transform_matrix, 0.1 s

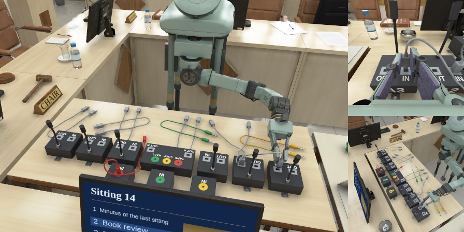R 843 415 99, 96 0 -29, 0 -100 0, 17. Base. Camera 1645 162 827, -79 -14 -60, -19 98 1
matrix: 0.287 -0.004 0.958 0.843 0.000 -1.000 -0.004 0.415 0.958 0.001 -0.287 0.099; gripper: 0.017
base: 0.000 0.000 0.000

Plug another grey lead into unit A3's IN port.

matrix: 0.291 -0.004 0.957 0.843 0.005 -1.000 -0.005 0.415 0.957 0.006 -0.291 0.096; gripper: 0.000
